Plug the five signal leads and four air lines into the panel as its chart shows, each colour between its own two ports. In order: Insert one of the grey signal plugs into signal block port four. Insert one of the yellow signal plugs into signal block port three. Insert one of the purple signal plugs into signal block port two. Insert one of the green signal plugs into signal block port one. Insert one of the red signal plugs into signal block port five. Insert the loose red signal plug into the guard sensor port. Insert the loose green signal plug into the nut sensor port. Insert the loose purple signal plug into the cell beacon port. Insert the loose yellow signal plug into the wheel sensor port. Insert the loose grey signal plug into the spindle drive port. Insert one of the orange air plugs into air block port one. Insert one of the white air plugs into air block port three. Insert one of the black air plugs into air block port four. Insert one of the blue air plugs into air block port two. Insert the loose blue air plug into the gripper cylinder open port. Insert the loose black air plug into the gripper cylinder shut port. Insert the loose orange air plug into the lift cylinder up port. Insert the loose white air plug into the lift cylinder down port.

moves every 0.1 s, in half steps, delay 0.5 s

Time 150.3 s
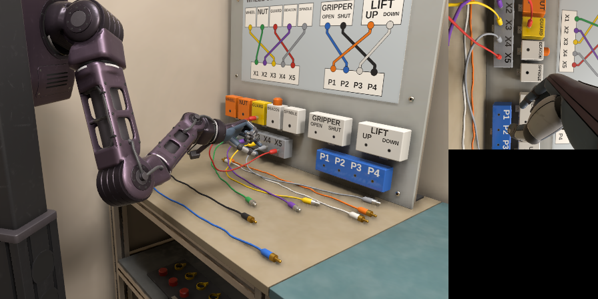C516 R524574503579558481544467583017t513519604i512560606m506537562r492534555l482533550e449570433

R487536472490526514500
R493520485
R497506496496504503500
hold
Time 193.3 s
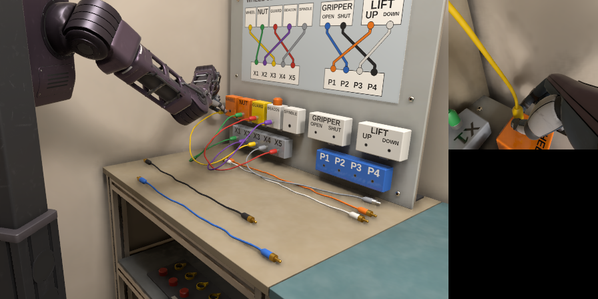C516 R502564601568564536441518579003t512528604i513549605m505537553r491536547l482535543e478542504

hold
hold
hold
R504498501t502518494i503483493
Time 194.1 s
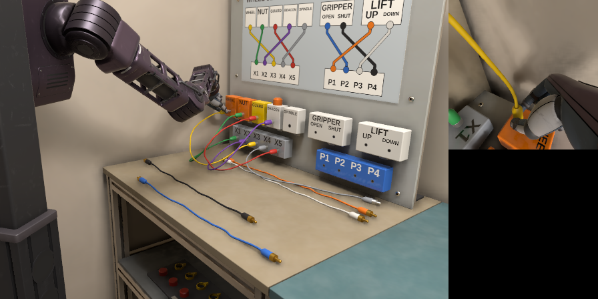C516 R504565603571564531448518583003t513528604i513549605m505537553r491536547l482535543e476541507

hold
hold
R506500501
hold
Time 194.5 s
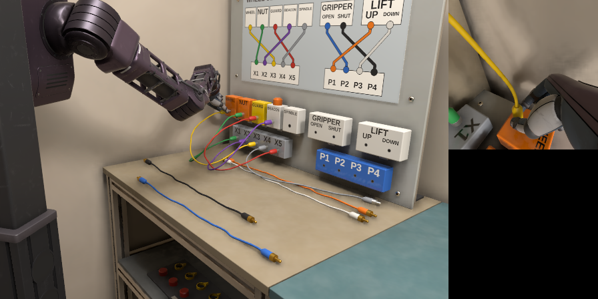C516 R505564603570564531447518583002t514528604i513549605m505537553r491536547l482535543e476540507

R508500501
R513500502
R517498503
R521498504
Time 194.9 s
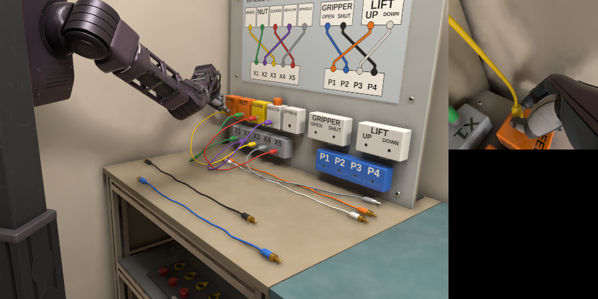C516 R505564603570564531447518583002t514529604i514549605m505537553r491536547l482535543e477540507

R521498504
hold
hold
hold
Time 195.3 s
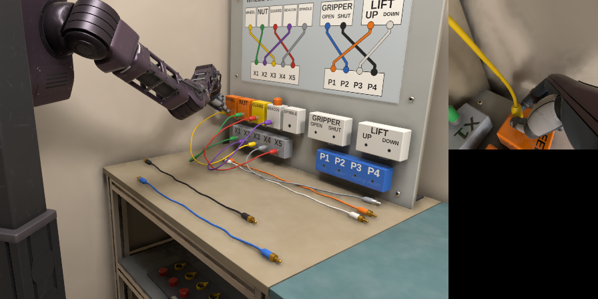C516 R505564603570564531447518583002t514529604i514549605m505537553r491536547l482535543e477539508

hold
R506502499
R500502498
R495502497
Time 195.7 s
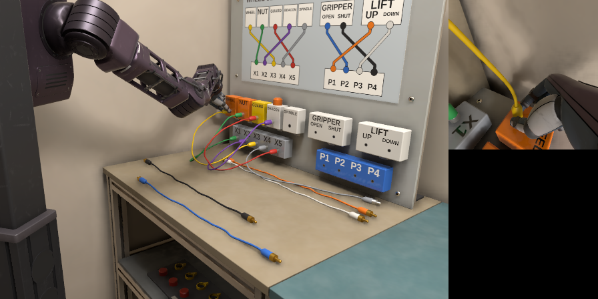C516 R506564604570564531447518583002t514529604i514550605m505537553r491536547l482535543e477538508

R491502495
R491502495
hold
hold
Rt502514495i502485494
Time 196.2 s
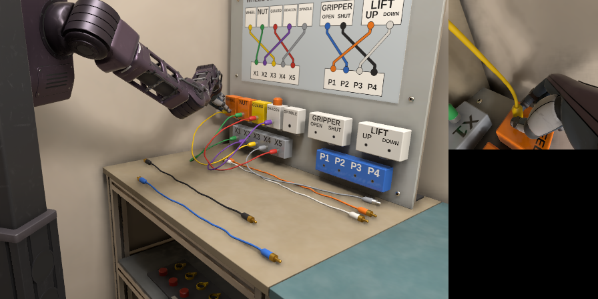C516 R506564604570564531447518583002t513529604i514550605m505537553r491536547l482535543e477539508

Rt501500500i500499500
Rt500498500i500502500
Rt500496500i500504500
Rt501492500i500509500m500500502r500500501l500500501
R496498499t501492500m500498503r500498503l501498503
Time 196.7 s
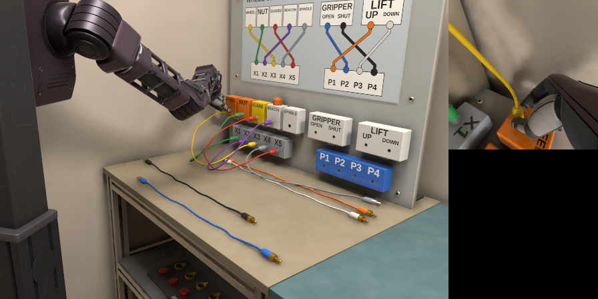C516 R506564604571564531448518583003t512528604i514550605m505537553r491536547l482535543e477540507

Ri499506500m500499507r500498505l500499503
Rt500498500i499502500m500499506r500499503l501498505
Rm500500505r500500502
Rm500501503r500500502l501499503
Rm500500502
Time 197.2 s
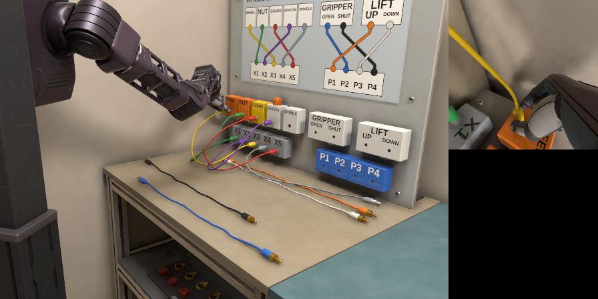C516 R505565603571564531447518583012t512522604i514556606m505537553r491536548l482535543e476540507

Rr500500502l500500501
Rm500500501r500500502l500500501
hold
R489486494r500500502
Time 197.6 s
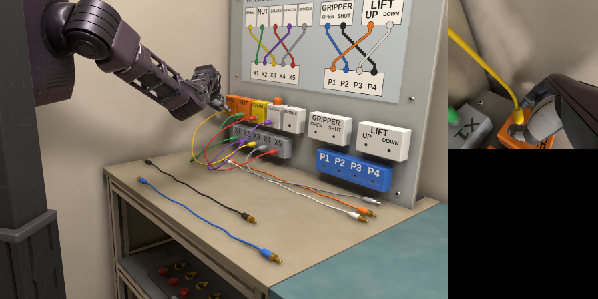C516 R505565604571564531447518583017t513518604i513560606m506536561r491534553l482533549e476540507

R471466487
R458450461502502500500
R454450423506504501500
R464462387511508502500e521558411
R475480368513510502500
R490496364513512502500
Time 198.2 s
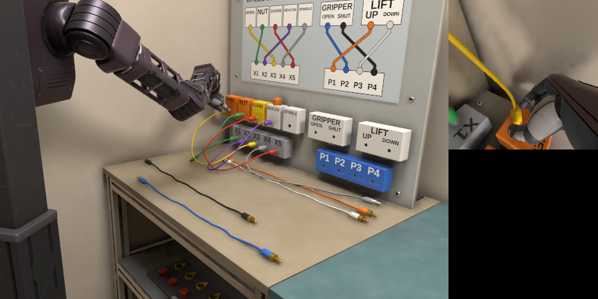C516 R503562603571564531447518583017t513519604i513560606m506536562r491534555l482533550e477541506

R502508364512514500500
R517514365512516500500
R527518367510518500500e506524363
R538522371511520502500e498514364
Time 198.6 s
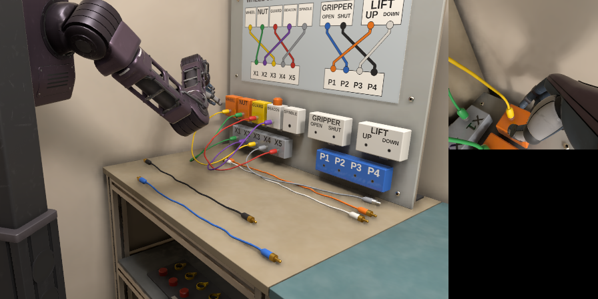C516 R496554583571563532451512586017t513519604i513560606m506536562r491534556l482533550e480551491

R549526376509522503500e492504363
R560526382506522501500e485496371
R569528386506524501500e479490380
R576530393504524501500e473486395
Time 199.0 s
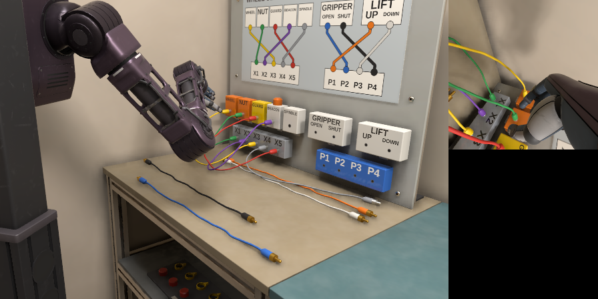C516 R498557556574560530460503591017t513519604i513560606m506536562r491534556l482533550e484558464

R584532400504526501500e472484410
R591532407502526500500e475484429
R596534414502528500500
R601534419500528502500
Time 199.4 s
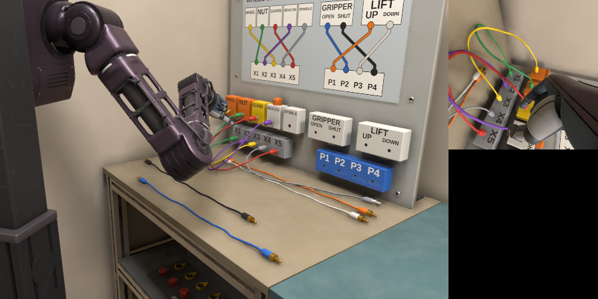C516 R510562532576560523473497596017t513519604i513560606m506536562r491534556l482533550e481557438

R607534426500528502500
R612534433498530502500
R615536439498530502500
R616534447496530503500
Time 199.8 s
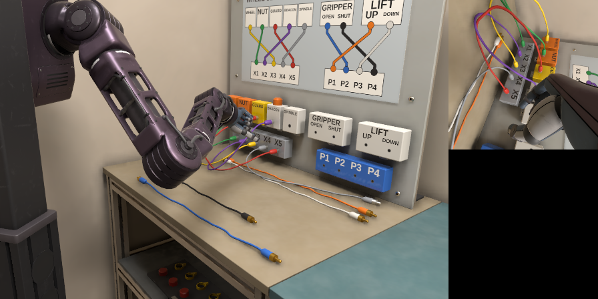C516 R528568513579561511490495599017t513519604i513560606m506536562r491534556l482533550e476554423

R619534450496530503500
R621536458496530503500
R624538464494532503500
R613538472494528503500
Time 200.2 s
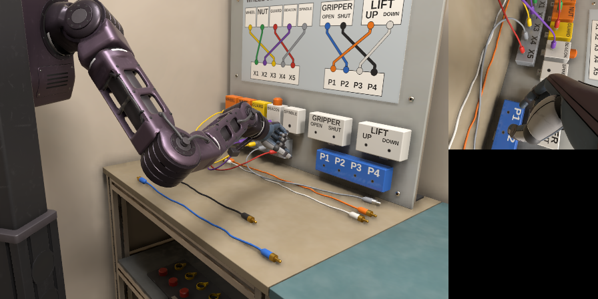C516 R550575498578563495510495599017t513519604i513560606m506536562r491534556l482533550e478552422

R588536480496520501500
R555526488498512500500
R524512496
hold
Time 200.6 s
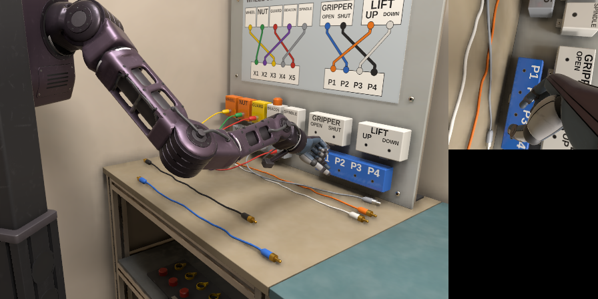C516 R575583488573564478531498595017t513519604i513560606m506536562r491534556l482533550e487549431

hold
hold
hold
hold
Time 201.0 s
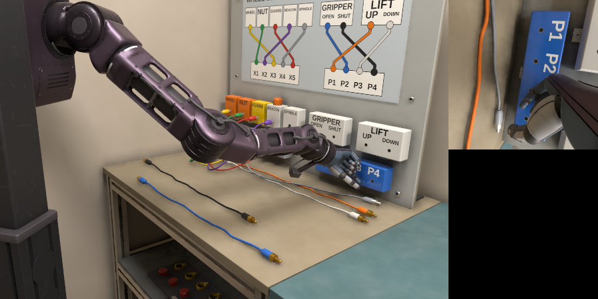C516 R588589485570565470540500592017t513519604i513560606m506536562r491534556l482533550e494546441

hold
R498500502
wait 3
R504512499
R508526499
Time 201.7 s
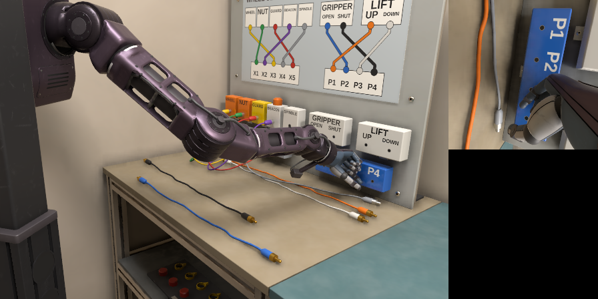C516 R588589485570564470540500592017t513519604i513560606m506536562r491534556l482533550e494546442

R506532499
R502532500
R496532499
R491528497
R484516491
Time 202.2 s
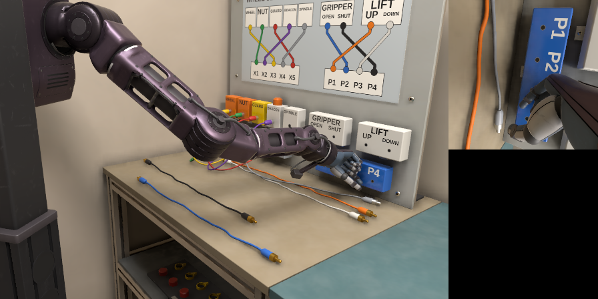C516 R589591485570564470540500592017t513519604i513560606m506536562r491534556l482533550e494546444

R478504488500502500500
R474500488500514500500
R476498492498528500500
R481498497498542500500
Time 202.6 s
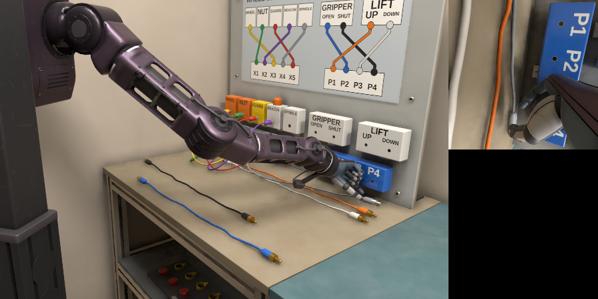C516 R589597485570564470540500592017t513519604i513560606m506536562r491534556l482533550e494547447

R484498501500550498500
R484500503500554498500
R484500503498556500500
R486498502498556500500
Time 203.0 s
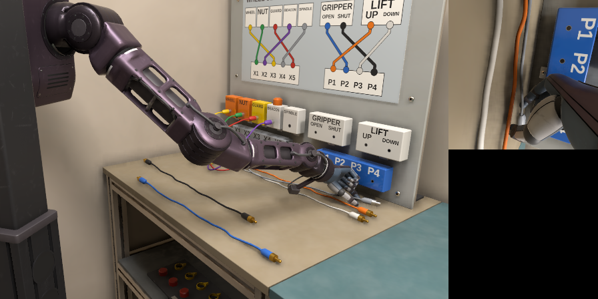C516 R586599482568565466545500589017t512519604i513560606m506536562r491534556l482533550e488553447

R488494502498554500500
R497478496500536498500
R506458489500516498500
R513448481
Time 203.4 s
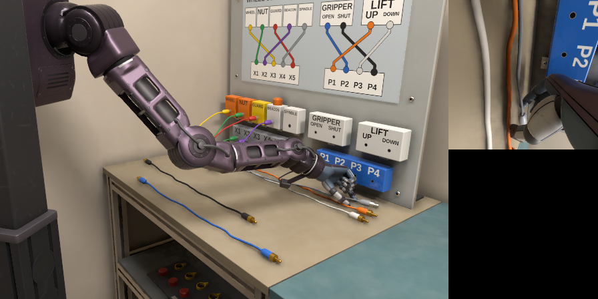C516 R582599481553565445572500569017t512519604i512560606m506536562r491534556l482533550e483558463

R513450481
R508466490
hold
hold
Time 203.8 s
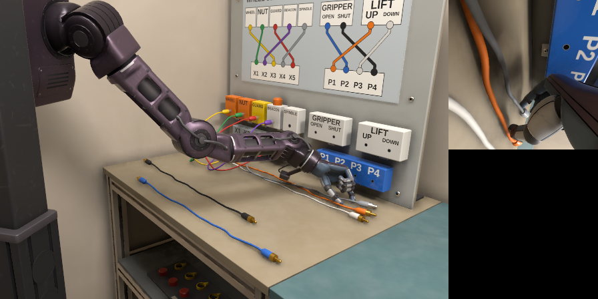C516 R581597480535564432589500545017t512519604i512560606m506536562r491534556l482533550e485555472

hold
hold
hold
R498498498
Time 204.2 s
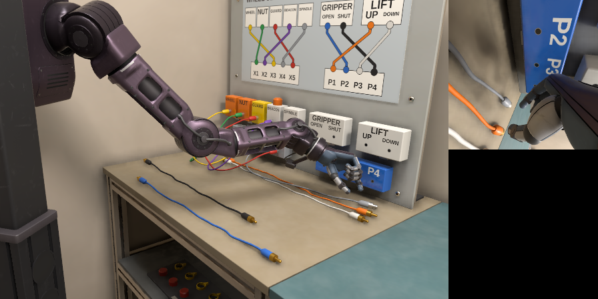C516 R583589478534564431590500544017t512519604i513560606m506536562r491534556l482533550e486555471

R498498498500502500500
R498498498
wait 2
R506504499500484500500
R512510498500470500500
R515514495500464500500
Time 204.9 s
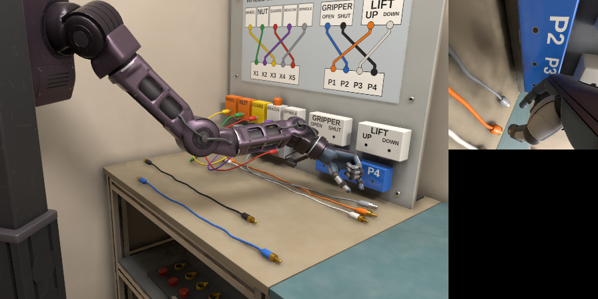C516 R583589478533564431590500544017t512519604i513560606m506536562r491534556l482533550e486554471

R516514497500464500500
R516514497500464500500
R516514497500464500500
R513514496502470500500
R511514496502476500500
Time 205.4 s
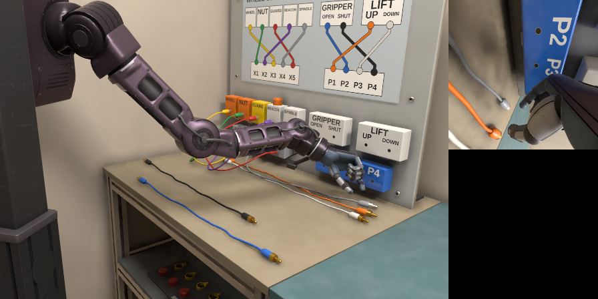C516 R585590477542564436584500555017t512519604i513560606m506536562r491534556l482533550e486555466

R506516497500486500500
R502516498
R502516500
R500514500
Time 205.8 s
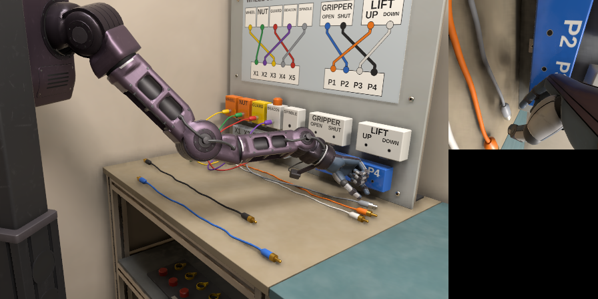C516 R589593477556564448568501573017t512519604i513560606m506536562r491534556l482533550e488554458

R498510500
hold
hold
hold
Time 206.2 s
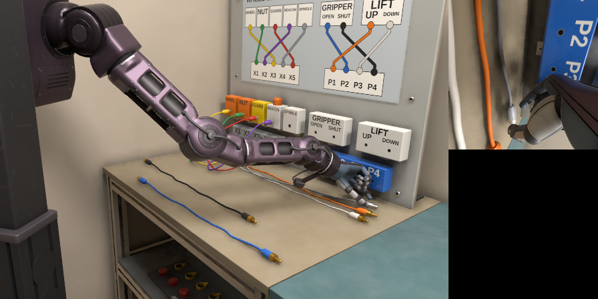C516 R591597477560564453561500579017t512519604i513560606m506536562r491534556l482533550e490552456

Rt500504501i500494500
hold
Rt500505500i500494500
Rt500506500i500493500
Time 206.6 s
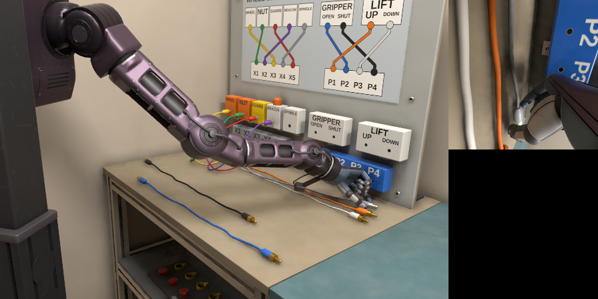C516 R591599477560564453561500579017t512519604i513560606m506536562r491534556l482533550e490552457

Rt500506500i501493500
Rt500505500i501493500
Rt500502499
Rt501507497i501492497r500500499
Rt501514495i502486494m500500498r500500497l500500498
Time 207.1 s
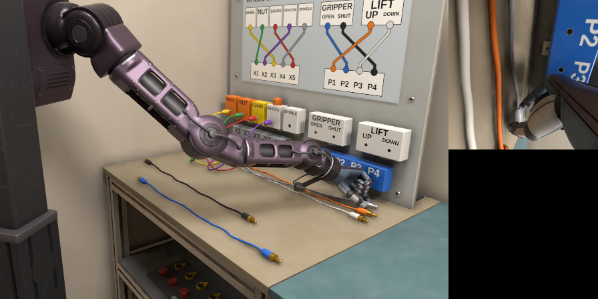C516 R591599477560564453561500579009t512524605i513553606m506536562r491534556l482533550e490552457

Rt502519493i503483492m500500497l501500498
Rt502518494i503484493
Rm500500497r500500498l501501498
Rm500500497r500500498
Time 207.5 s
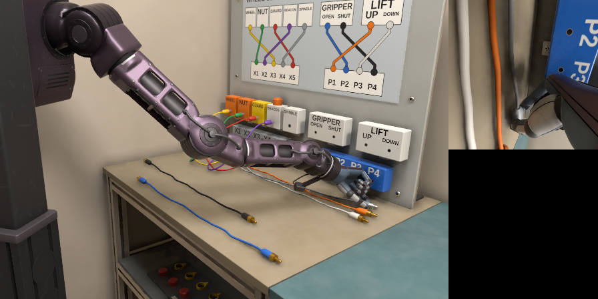C516 R591599477560564453561500579005t512526605i513549606m506536562r491534556l482533550e490552457

Rr500500498l500500498
hold
R496494499m500500497r500500498l500500498
R486474492
R469454483500496500500e471524452
